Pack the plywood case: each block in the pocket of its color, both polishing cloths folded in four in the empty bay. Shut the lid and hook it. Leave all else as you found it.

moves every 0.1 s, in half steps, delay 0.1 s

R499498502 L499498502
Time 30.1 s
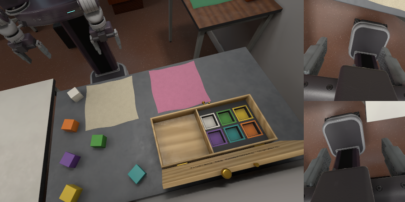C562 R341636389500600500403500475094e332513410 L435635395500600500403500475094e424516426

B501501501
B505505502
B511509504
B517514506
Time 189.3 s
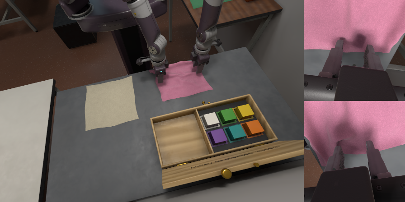C562 R494672370499600500521501402042e467553388 L547672383500600501479499598043e539546392

hold
hold
hold
hold
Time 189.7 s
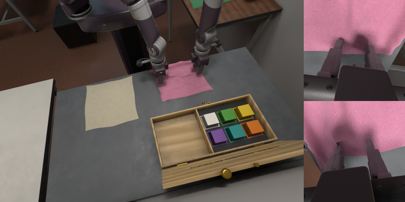C562 R495672370500600500521500402042e467553388 L547672383500600500479500598043e539546392

R497500501
R500508500 L499506502
R500516500500502500500 L499514502
R500518500 L497518501
R500514500 L496514502
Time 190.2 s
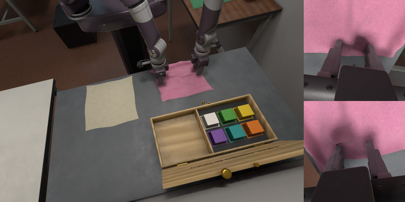C562 R495675370499600500521500402042e467556388 L547675383500600500479500598043e540549391

R497510501 L497508501498500499497
L499508502500500500500
L499506502
R497508501
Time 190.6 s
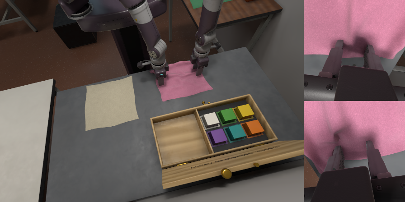C562 R495675370500600500521500402042e467556388 L547675383500600500479500598040e540549391

R496506502
hold
L499504502500500500503
R497504501500500500490 L499504502500500500492
R499504502
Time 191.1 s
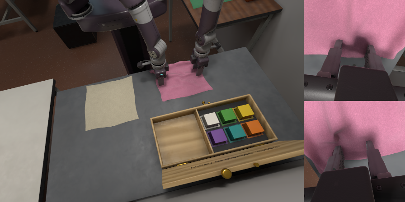C562 R495675370500600500521500402041e467556388 L547675383500600500479500598035e540549391

R499506502500500500490 L501504503500500500490
R501506503500500500490 L501504503500500500490
R501506503500500500490 L501506503500500500490
R501504503500500500490 L502504501500500500490
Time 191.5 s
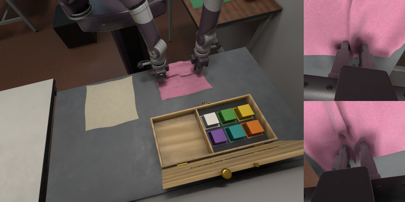C562 R495675370500600500521500402021e468556388 L547675383500600500479500598016e540549391

R502506501500500500490 L502504501500500500492
R502506501500500500494 L503504502500500500494
R501506503500500500494
R501506503
